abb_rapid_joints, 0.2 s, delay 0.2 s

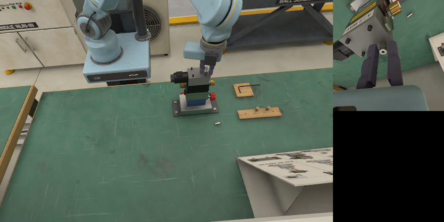R joints -68 37 -34 80 -1 82 26, 441 423 218, 0 1 -100, 30 95 1, 15. Torso joints 474. Base. Camera 873 287 654, -56 -1 -83, 6 100 -5
MoveAbsJ [-68.3,37.0,-34.5,80.1,-1.4,81.8,25.7], vmax, fine, tool0;
g_MoveTo 15.4;
Set_torso [473.6];
Set_base [0.0,0.0,0.0];

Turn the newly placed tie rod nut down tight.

MoveAbsJ [-59.9,33.6,-18.6,81.3,-10.9,78.7,-19.1], vmax, fine, tool0;
Set_base [0.0,-0.2,0.0];
